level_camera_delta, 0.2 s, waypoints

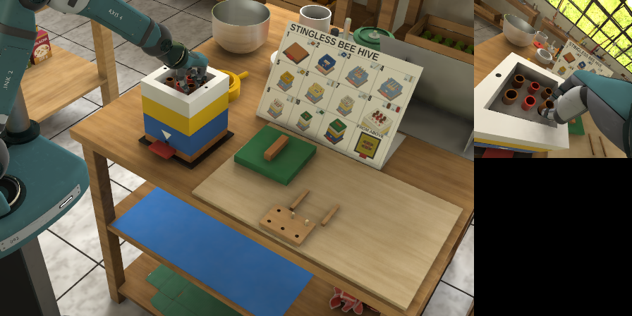R -87 840 1245, -4 99 14, 79 -6 61, 9, tips 15 29 124, 15 61 126, 6 45 63. Base. Camera 1053, 2 66 75, 100 -4 0

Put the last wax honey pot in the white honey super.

R500505500500500500491t501509498i501491497m500500500
